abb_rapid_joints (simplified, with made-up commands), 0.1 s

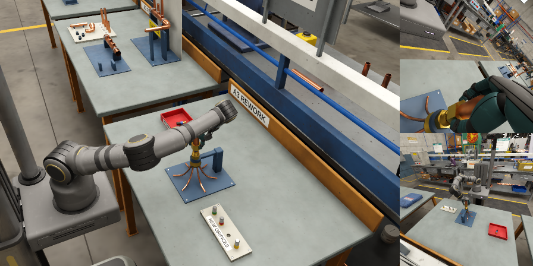R joints 46 68 79 67 -29 93 -96, 502 7 184, 0 0 -100, -43 90 0, 27, tips 13 18 104, 20 58 105, 5 58 105. Torso joints 555. Base. Camera 55 -862 1024, 37 69 -63, 89 -45 3
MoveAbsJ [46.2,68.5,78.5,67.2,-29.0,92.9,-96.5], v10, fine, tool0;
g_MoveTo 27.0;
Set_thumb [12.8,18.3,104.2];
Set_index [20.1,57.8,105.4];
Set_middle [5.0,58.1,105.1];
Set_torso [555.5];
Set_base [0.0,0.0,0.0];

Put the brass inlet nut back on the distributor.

MoveAbsJ [46.3,68.9,78.1,67.7,-29.2,92.1,-96.8], v30, fine, tool0;
g_MoveTo 12.1;
Set_thumb [13.8,34.8,100.2];
Set_index [19.0,48.8,103.2];
Set_middle [5.4,51.5,102.9];
Set_base [0.0,0.1,0.0];
